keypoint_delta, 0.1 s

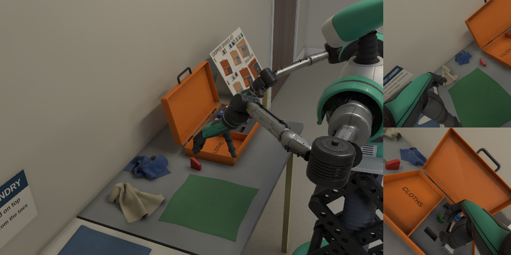R 151 942 1652, -7 100 4, -96 -8 25, 28, tips 15 25 124, 24 68 125, 7 68 125, -10 40 66, -21 39 60. L 30 776 1147, 0 100 0, 90 0 -43, 96, tips 15 12 123, 21 -106 124, 4 -106 125, -13 -107 122, -28 -104 102. Base. Camera 1838, -3 51 86, 100 6 0

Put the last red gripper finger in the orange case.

R472500470503500505500501489t500500500i500500500m500500500r500500499l500500500 L500500500
